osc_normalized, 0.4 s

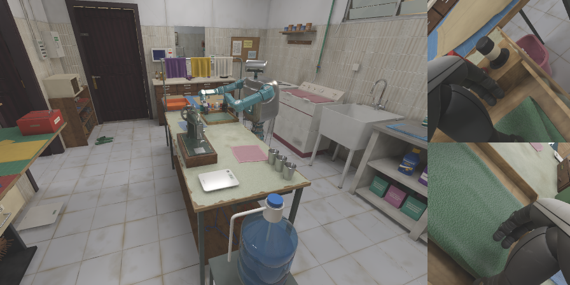R 561 -212 846, 0 0 -100, 3 100 0, 56, tips 15 11 125, 21 82 125, 4 82 125. L 333 -206 845, 0 0 -100, 3 100 0, 55, tips 15 -12 124, 21 -82 125, 4 -82 125. Base. Camera 1192 1837 1576, -30 -84 -46, -94 33 1

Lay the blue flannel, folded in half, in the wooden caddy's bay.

[0.000, -0.012, 0.224, 0.000, 0.000, 0.000, -0.16, 0.000, 0.000, 0.000, 0.000, 0.000, 0.000, 0.000, 0.000, 0.000, 0.002, -0.011, 0.224, 0.000, 0.000, 0.000, -0.15, 0.000, 0.000, 0.000, 0.000, 0.000, 0.000, 0.000, 0.000, 0.000, 0.000, 0.000, 0.000]
